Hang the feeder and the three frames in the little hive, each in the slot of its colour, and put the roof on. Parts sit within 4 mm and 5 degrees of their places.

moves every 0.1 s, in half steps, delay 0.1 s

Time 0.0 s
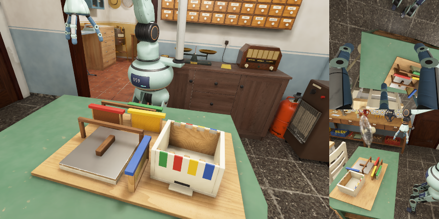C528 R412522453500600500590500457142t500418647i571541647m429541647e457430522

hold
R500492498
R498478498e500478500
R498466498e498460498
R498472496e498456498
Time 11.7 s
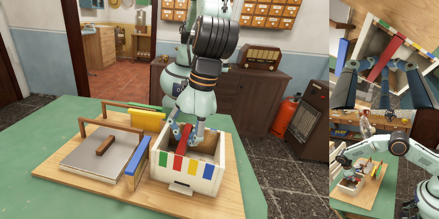C528 R519566345492600502595508471017t500478646i509509643m490509643e531468423

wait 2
Rt500505498i498497499m502497499
R500498500t500500501i499500500m501500500
Rt500498500i502501500m498501500
R500496500t500496500i504502500m496502500
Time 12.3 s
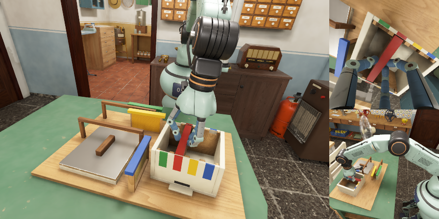C528 R519566345492600502595508471018t500477647i509510644m490510643e531468423

R500494500t500490499i514506501m487506501
R500492500t500483499i523510502m478509502
R500482500t500488500i519508503m481508503
R498468498t500494500
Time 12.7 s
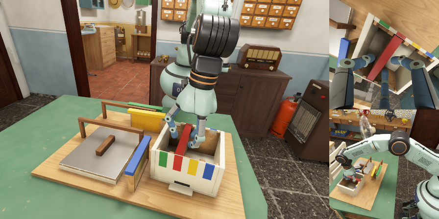C528 R519564345493600502595508471053t500462646i528518645m473517645e531467424

R490444497i505501501
R475430493500498496500
R446442484497496492500m499500500
R421470478497496488500i501500500m499500500
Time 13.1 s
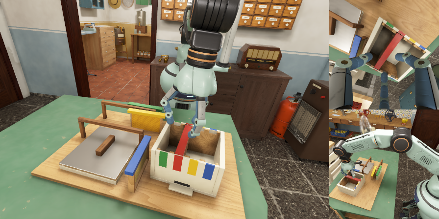C528 R513551343495600500596505472060t500461646i532519646m468519646e528465426

R409492473497496486500
R409506473495494486500
R421532476495494488500
R438550482495496490500
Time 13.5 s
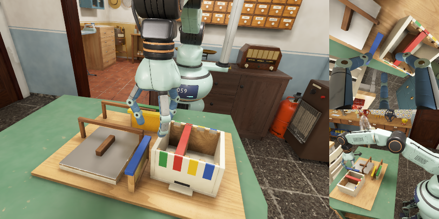C528 R494553337505600497597494476061t500461646i533519646m467519646e515479422

R465556490
R489546495
R502526498
R502508500
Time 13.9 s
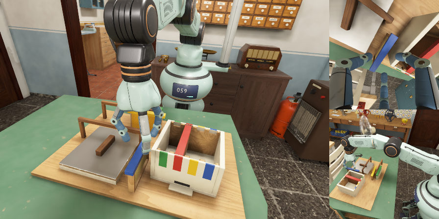C528 R489562336508600496597492477061t500461646i533519646m467519646e512487420

hold
hold
R496518502499502494500t500506500i495497500m505497500
R494536505497504490500t500512500i490494500m510494500
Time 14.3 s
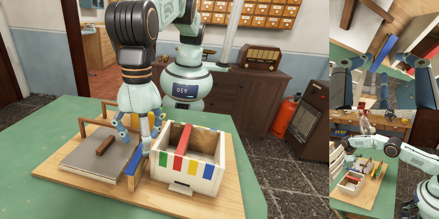C528 R489563336508600496597491477061t500461646i533519646m467519646e512487420

R494540505t500512500i490494500
R498530502500502498500t500512500i490494500m510494500
R504516500t500512500i490494500m510494500
Rt500501500i498499500m502499500
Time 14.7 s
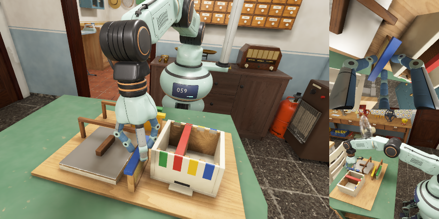C528 R489570337512599495596487474032t500477647i521512647m479512647e510490420

R502500500t500504498i493496497m506496497
R502500500t500508495i490494494m510493494
Rt500511496i487492494m512492494
Rt500510496i491494496m509494496
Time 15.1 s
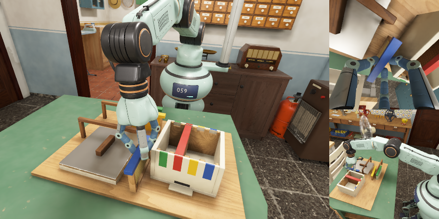C528 R489570337512599495596487474023t500478646i515510644m485510644e510489420

Rt500511496i495494498m505494498
Rt500510496i495494497m505494497
R498496500
R496476504
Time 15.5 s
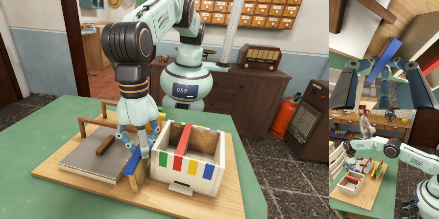C528 R489570337512599495596487474018t500478646i511510643m489509643e510489420

R493448509
R491420513
R494402515
R514398515502500502500
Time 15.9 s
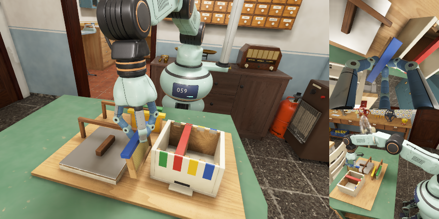C528 R488554339512599495596487474018t500478646i510510643m489509643e510479423

R542410514503502506500
R575446508503502510500
R601476503503502510500
R612498498505502512500
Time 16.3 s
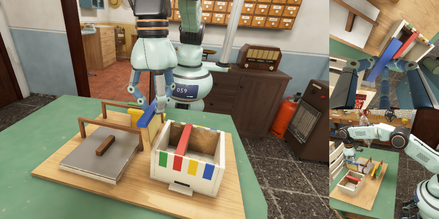C528 R502541341506600496596493473018t500478646i510510643m489509643e520466427

R614504498505504512500
R612506498503504512500t500511496i497493498m503494498
R606506499503502510500
R590504499503502508500
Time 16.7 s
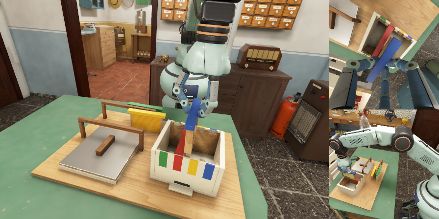C528 R527542341497600499596503471018t500478646i510509643m489509643e534462426

R564504497503502506500
R534502498
hold
R500500500500500500500
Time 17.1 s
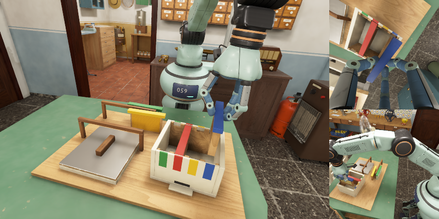C528 R536543340494600500595506470018t500478646i510509644m489509643e539463426

hold
R500502500
R500520502
R502544502498500500500
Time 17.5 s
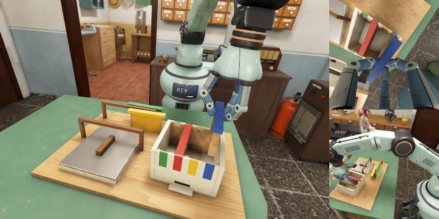C528 R536545341494600501595506470018t500478646i510509644m489509643e539464426

R502564500498500496500
R500574498497500494500t500511495i497492496
R498570500497500494500
R500554500
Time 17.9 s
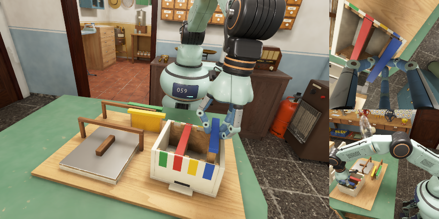C528 R536558340497600499595503470018t500478646i510509643m489509643e539466424

R500530500500500498500i496495497m504495497
hold
hold
Rt500508497i498496498m503496498
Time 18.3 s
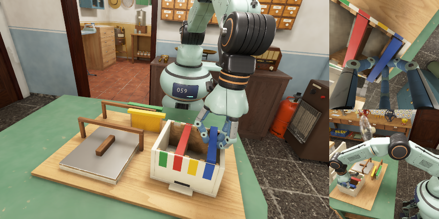C528 R536563340498600499595501470017t500479646i510510643m490510643e538469423

R500498500t500502499i499498499m501498499
R500496500t500499500i501500500m499500500
Rt500497500i503501500m497501500
R500496500t500497500m496502501
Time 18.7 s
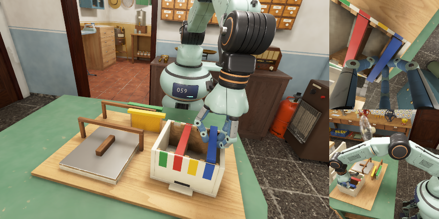C528 R536563340498600499595501470020t500476647i511510643m489510643e538469423

R500492502i503501500
R497478506498504500500i504502501m496501501
R490466515498510500500i506502502m494501502
R466466540498528498500i507501503m493501502
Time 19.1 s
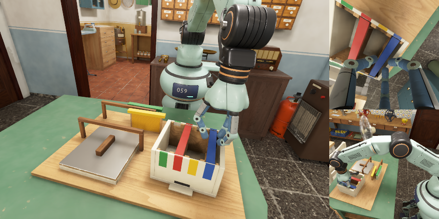C528 R535559341498600498595501468026t500474647i514512643m485512644e538467424

R445474566496548498500i507501503m494501502
R436490581494556499500
R434504583494558499500m498501501
R432510584496560496500
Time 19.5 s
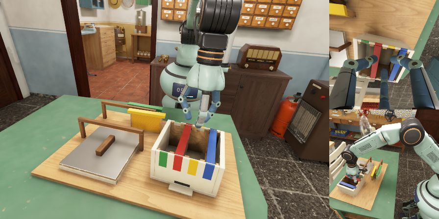C528 R522556358498600494573498432035t500474647i521513646m479513646e532449437

R432512584496560496500i501500500
R430512584496560496500m499500500
R432512584496560496500
R432512584496560496500
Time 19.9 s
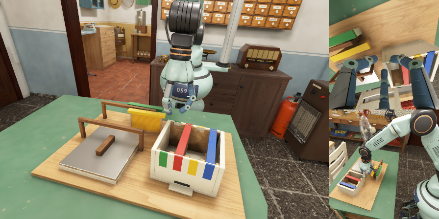C528 R507558376497600491535492407036t500474647i522513646m478513646e525440447

R432512584493560495500
R432512584493558495500
R434512581495558494500
R447510566497548494500
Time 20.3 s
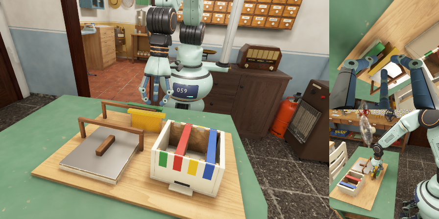C528 R492561395497599487491487401036t500474647i522513646m478513646e519434456

R463506548498534496500
R481504526498518498500
hold
hold
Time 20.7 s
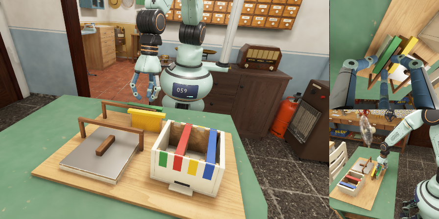C528 R487562401497599486474485404036t500474647i522513646m478513646e517433459

hold
R495514486502500502500
R491526475
R494526481502500500500
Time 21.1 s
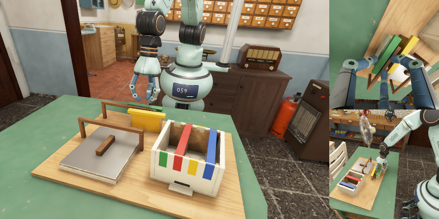C528 R486565398496599487475486404036t500474647i522513646m478513646e516436456

R497520492
R500512500
R500506502
R500504500
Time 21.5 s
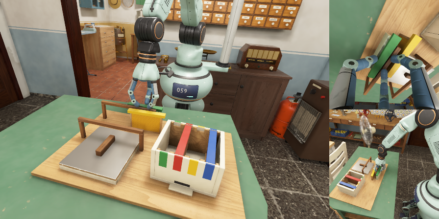C528 R485567398496599487475487404036t500474647i522513646m478513646e515437454

hold
hold
R501502506i501500501
R503502512m500501501
R504504516
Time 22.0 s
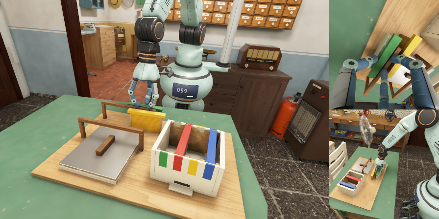C528 R486567399496599487474486404036t500474647i522514646m478513646e515437454

R504508516
R503512512m500499500
R503516506i501498501
R500518504
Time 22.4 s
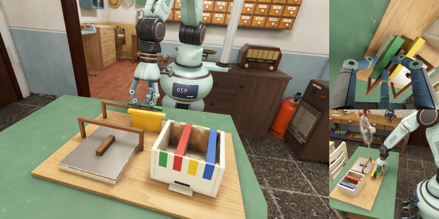C528 R486568400496599486474486404037t500474647i522515646m478515647e515436455

Ri502497501m499497500
Ri502496501
Rm499496500
R500514504i502495501
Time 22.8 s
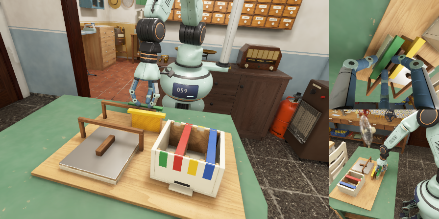C528 R486568400496599485475485404037t500474647i522515646m478514646e515436455

R500510504m499496501
R500504504m499497501
Ri500499501m500500501
Ri499502500m501502500
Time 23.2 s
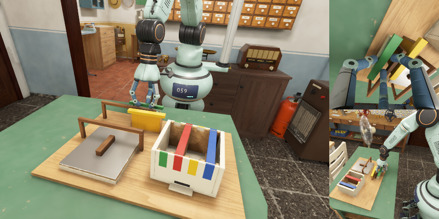C528 R486569401496599487474486404036t500474647i524511647m477511647e515437455

R502502502
hold
R500502502
hold
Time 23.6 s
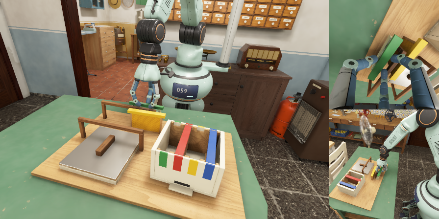C528 R486569401496599487475487404036t500474647i523513647m478513647e515437455

hold
hold
R500504500
R500508500
hold
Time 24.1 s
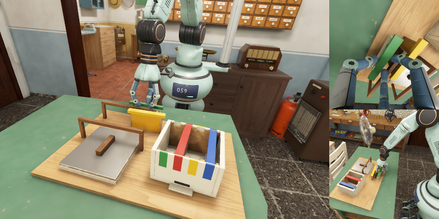C528 R486569401496599487474487404036t500474647i523513647m478513647e515437454

R500502500498500500500
hold
hold
R498500496t500505500i495498500m505497500
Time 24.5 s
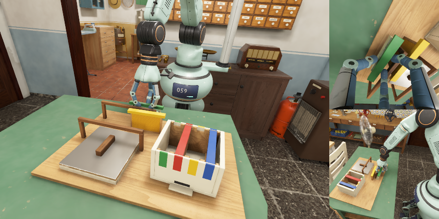C528 R486570401496599486475486404036t500474647i523513647m478513647e515437454

R497500494500500498500
Rt500505500i495498500
Rt500499500i495497500m501500500
Rt500504498i495497497m505497497
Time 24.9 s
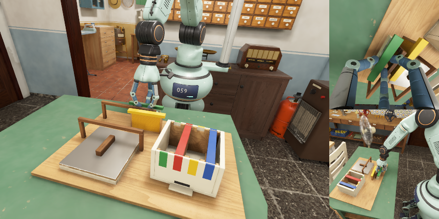C528 R486570401497599486474486404029t500477647i519511647m481511647e514437454

Rt500509496i491494495m510494495
R500500500t500513495i487492493m514492493
Ri490493494m510492494
R500496502t500512495i493493496m506492496
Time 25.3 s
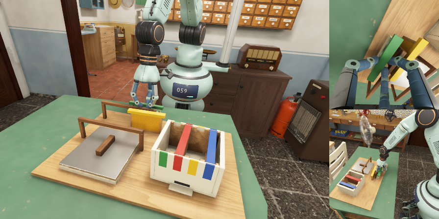C528 R486570401497599486474486404019t500478646i512509644m489510644e514437454

R501474506i497493497m502493498
R503448508502502500500i498493498m501492498
R507418507502506500500
R510400501500514498500i499492498
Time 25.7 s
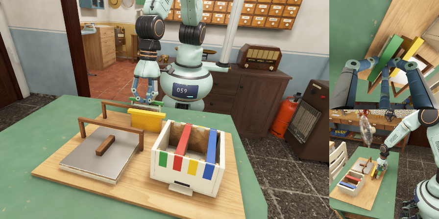C528 R487562402497599487473487405017t500478646i510509644m490509644e518432461

R516404480501532494500i494494496m506493496
R523420455503548490500
R527450435503558490500
R526478425503564490500
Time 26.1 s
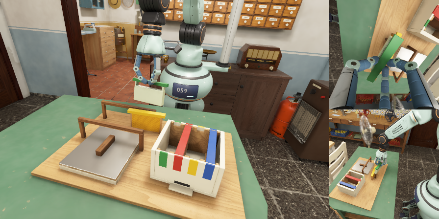C528 R491542395498599488447489416016t500478646i509509643m490509643e523429464

R526496423505564489500
R528502421505564489500
R528506421503564490500
R528506419503564492500
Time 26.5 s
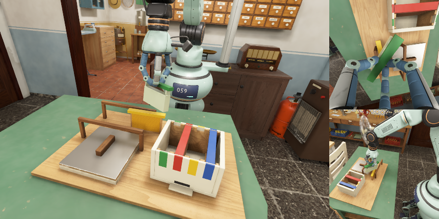C528 R497542378501600493414498450016t500478646i508509643m491509643e522436452

R528504419503564492500
R526504421505566491500
R526504421505566493500
R526504423505562493500
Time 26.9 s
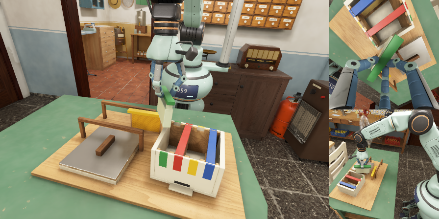C528 R502542363504600495401504491016t500478646i508509643m491509643e522444443

R522504437504552496500
R515504454504538498500
R509500475502520498500
hold
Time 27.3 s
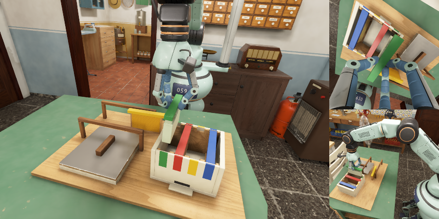C528 R507544349506600498405507531016t500478646i508509643m491509643e523457431

hold
R498500502498500500500
hold
hold
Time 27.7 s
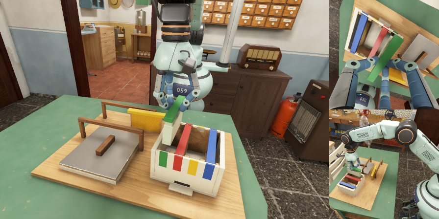C528 R507543348507600497406507532016t500478646i508509643m491509643e523457432

R498520498500498500500
R496542498502494500500
R496562498502496502500
R498570500501500506500
